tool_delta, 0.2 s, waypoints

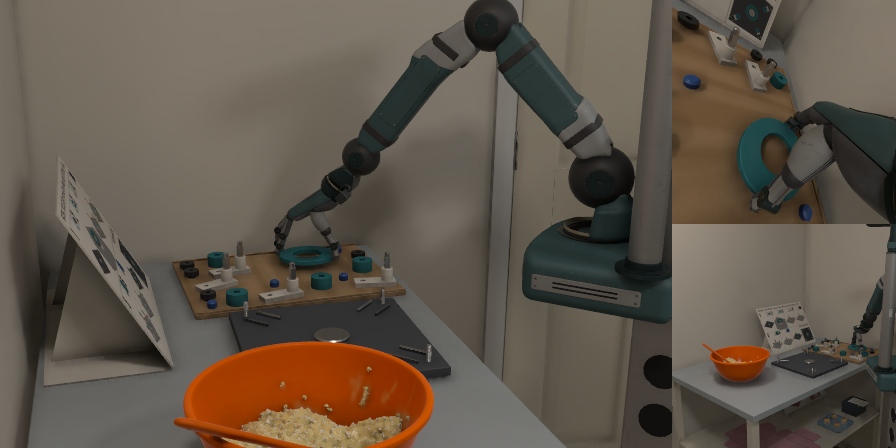R -64 574 1736, 0 100 0, -94 0 33, 96, tips 15 -18 119, 21 107 124, 4 106 125. Base. Camera 606, 0 28 96, 100 0 0

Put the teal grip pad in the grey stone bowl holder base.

R500500486500500500499t500502501i500496501m500498500 B500500500
